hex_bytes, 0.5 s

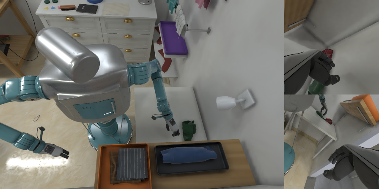R -397 964 144, 8 100 -3, 94 -9 -32, 32, tips 15 23 124, 21 70 126, 4 71 125. L 277 995 294, 12 98 -13, -65 17 74, 30, tips 15 -24 124, 21 -69 125, 4 -69 125. Base. Camera 1079, 7 86 51, 100 -8 0

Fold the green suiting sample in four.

800800800800800800A978008008008008008008008008005A37C77E27DD8288DDA537FF8117FE8007E68008007EF802800800800
